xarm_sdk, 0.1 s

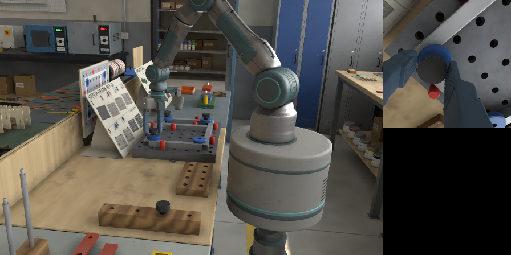R 542 -97 100, 0 0 -100, -62 -79 0, 45. Base. Camera -217 1200 598, 40 -86 -31, -90 -43 2
arm.set_servo_cartesian([542.1, -96.7, 100.0, 180.0, 0.3, -38.2])
arm.set_gripper_position(424)
base.move(0.0, 0.0, 0.0)

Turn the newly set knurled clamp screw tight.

arm.set_servo_cartesian([542.9, -96.6, 100.5, 180.0, 0.0, -36.7])
arm.set_gripper_position(261)
